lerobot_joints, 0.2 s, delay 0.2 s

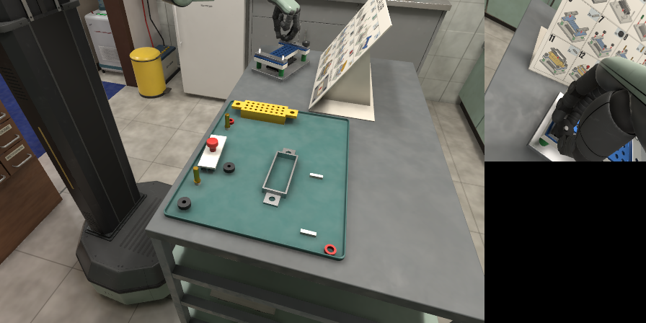R joints -64 35 67 -36 -91 73, 466 540 970, 0 1 -100, 98 -22 0, 14, tips 9 38 147, 31 67 149, 7 74 150, -13 52 67. Torso joints 768. Camera 704 -603 1370, -24 69 -68, 94 34 1
{"j1.pos": -64.3, "j2.pos": 34.6, "j3.pos": 66.9, "j4.pos": -35.7, "j5.pos": -91.0, "j6.pos": 73.4, "grip.pos": 12, "thumb_x.pos": 8.5, "thumb_y.pos": 37.6, "thumb_z.pos": 146.8, "index_x.pos": 31.1, "index_y.pos": 67.2, "index_z.pos": 148.9, "middle_x.pos": 7.2, "middle_y.pos": 74.4, "middle_z.pos": 149.8, "ring_x.pos": -13.5, "ring_y.pos": 51.8, "ring_z.pos": 67.4, "t1.pos": 768.2}

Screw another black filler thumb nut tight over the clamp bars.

{"j1.pos": -64.6, "j2.pos": 35.2, "j3.pos": 65.7, "j4.pos": -36.4, "j5.pos": -91.7, "j6.pos": 74.8, "grip.pos": 1, "thumb_x.pos": 34.0, "thumb_y.pos": 70.6, "thumb_z.pos": 133.9, "index_x.pos": 27.7, "index_y.pos": 55.8, "index_z.pos": 144.2, "middle_x.pos": 6.5, "middle_y.pos": 54.4, "middle_z.pos": 140.9, "ring_x.pos": -13.5, "ring_y.pos": 51.4, "ring_z.pos": 68.2, "t1.pos": 768.3}
